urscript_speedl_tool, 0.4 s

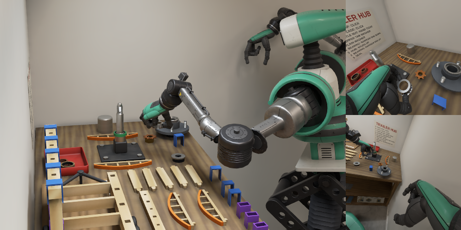R 346 415 2009, -5 97 -25, -99 -1 16, 36, tips 15 11 125, 15 82 126, 7 44 74, -10 40 66, -22 39 59. L -41 589 1669, 12 93 36, 95 -1 -31, 23, tips 16 -20 107, 16 -73 108, 6 -44 64, -9 -40 58, -21 -40 53. Base. Camera 1541, 1 31 95, 100 -2 0

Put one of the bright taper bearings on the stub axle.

speedl(in_tool([0.000, 0.000, 0.000, 0.00, 0.00, 0.00]), a=5) # right
rq_move(157) # right
set_thumb([0.000, 0.000, 0.000]) # right
set_index([0.000, 0.000, 0.000]) # right
set_middle([0.000, 0.000, 0.000]) # right
set_ring([0.000, 0.000, 0.000]) # right
set_little([0.000, 0.000, 0.000]) # right
speedl(in_tool([0.014, -0.111, -0.196, 0.00, 0.00, 0.00]), a=5) # left
rq_move(233) # left
set_thumb([0.000, 0.000, 0.000]) # left
set_index([0.000, 0.000, 0.000]) # left
set_middle([0.000, -0.003, -0.004]) # left
set_ring([-0.002, -0.002, -0.001]) # left
set_little([-0.001, -0.002, -0.002]) # left
set_base([0.000, 0.000, 0.000])
